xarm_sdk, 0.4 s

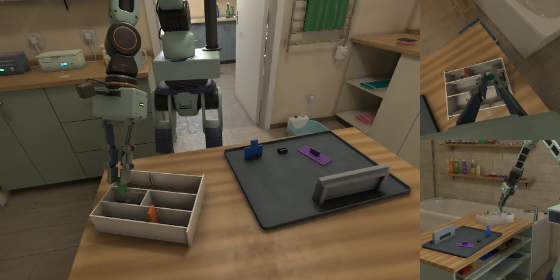R 628 -73 918, 51 -8 -86, -16 -99 0, 17. Base. Camera 984 144 1232, -83 -3 -55, -1 100 -5
arm.set_servo_cartesian([628.1, -73.4, 917.7, 180.0, -31.0, -9.4])
arm.set_gripper_position(103)
base.move(0.0, 0.0, 0.0)

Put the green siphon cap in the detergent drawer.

arm.set_servo_cartesian([629.4, -73.5, 913.3, 180.0, -31.0, -9.4])
arm.set_gripper_position(0)
